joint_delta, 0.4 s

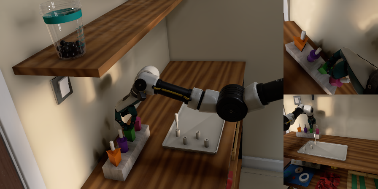R joints 61 7 49 13 -72 -14, 712 -282 120, 0 0 -100, 99 16 1, 8, tips 15 33 124, 23 56 126, 6 57 125, -11 43 56, -22 42 51. Torso joints 370. Base. Camera 330 637 758, 28 -84 -46, -96 -25 -14

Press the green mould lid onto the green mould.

R503500515498483504492t501515495i498492497m500492496r500500500l500500500 B500500500
